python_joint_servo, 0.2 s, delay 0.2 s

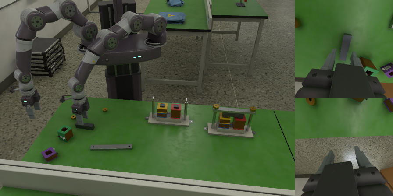R joints 57 35 47 78 -1 18 -136, 267 -508 117, 0 -1 -100, 99 -17 0, 67. L joints -62 73 23 42 1 40 127, 303 -265 57, 0 -1 -100, 92 -40 0, 48. Torso joints 867. Base. Camera 1422 -86 948, -81 13 -58, 17 98 -2
right.servo_j([0.990, 0.613, 0.828, 1.367, -0.021, 0.318, -2.374])
right.gripper.move(0.067)
left.servo_j([-1.074, 1.282, 0.405, 0.739, 0.017, 0.704, 2.219])
left.gripper.move(0.048)
torso.move(0.867)
base.move(0.000, 0.000, 0.000)

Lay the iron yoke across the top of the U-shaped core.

left.servo_j([-1.064, 1.387, 0.369, 0.673, 0.007, 0.710, 2.226])
